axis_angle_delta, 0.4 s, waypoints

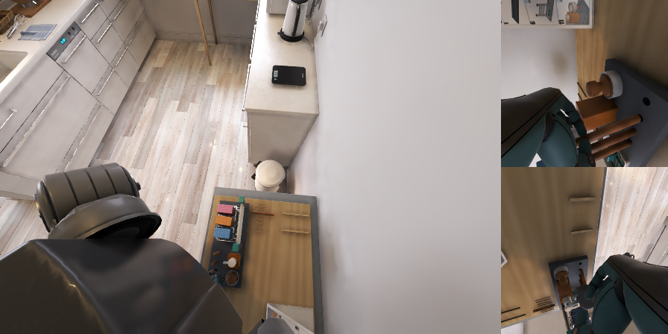R -90 -136 259, 94 29 -18, -31 50 -81, 9, tips 18 30 107, 18 64 108, 7 44 74, -10 40 66. L 11 48 126, 56 66 -51, -73 68 8, 1, tips 18 -35 106, 19 -56 108, 6 -45 62, -10 -43 56. Base. Camera 197 45 886, 25 30 -92, 77 -64 0

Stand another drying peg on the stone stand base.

right position: 0.0 0.0 0.0; gripper: 0.9; thumb: 0.0 -0.1 0.0; index: 0.0 0.0 0.0; middle: 0.0 0.0 0.0; ring: 0.0 0.0 0.0
left position: 0.9 0.2 -0.9; rotation: 0.26 -0.80 -0.54 0.2; gripper: 0.0; thumb: 0.1 -0.4 -0.2; index: 0.1 0.5 -0.2; middle: 0.0 0.0 0.0; ring: 0.0 0.0 0.0
base: 0.0 0.0 0.0
